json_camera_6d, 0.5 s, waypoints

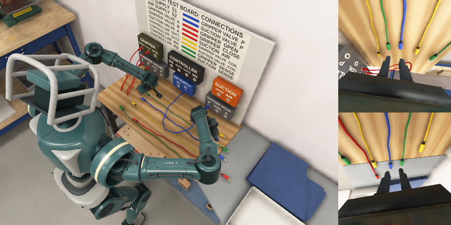R 228 147 1150, 46 69 56, 51 -72 47, 24. L -142 -127 1354, -24 17 96, -82 50 -29, 24. Base. Camera 1105, -1 -59 -81
{"right": {"position": [0.228, 0.147, 1.150], "rotation": [-0.731, -0.071, 0.678, 0.508, -0.721, 0.471], "gripper": 0.024}, "left": {"position": [-0.142, -0.127, 1.354], "rotation": [0.524, 0.852, -0.014, -0.816, 0.497, -0.294], "gripper": 0.024}, "base": [0.000, 0.000, 0.000]}

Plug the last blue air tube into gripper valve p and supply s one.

{"right": {"position": [0.259, 0.201, 1.163], "rotation": [-0.688, -0.120, 0.716, 0.598, -0.654, 0.464], "gripper": 0.024}, "left": {"position": [-0.152, -0.097, 1.389], "rotation": [0.578, 0.816, 0.015, -0.750, 0.538, -0.384], "gripper": 0.024}, "base": [0.000, 0.000, 0.000]}
